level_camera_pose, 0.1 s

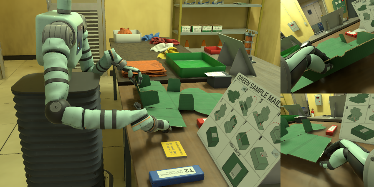R 80 544 1022, -7 71 70, 99 0 11, 26, tips 13 20 104, 18 59 106, 4 59 106. L -14 460 1365, 25 89 -38, -96 18 -20, 0, tips 14 -32 103, 18 -41 104, 6 -42 103. Base. Camera 564, 0 35 94, 100 0 0
R520636505493571570599500511026t500500500i500500500m500500500 L496615591525589462404518480000t500500500i500500500m500500500 B500500500

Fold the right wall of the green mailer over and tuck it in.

R519636511492571570599500511026t500499500 L496615592525589462404518480000t506471483i498521487m498509495
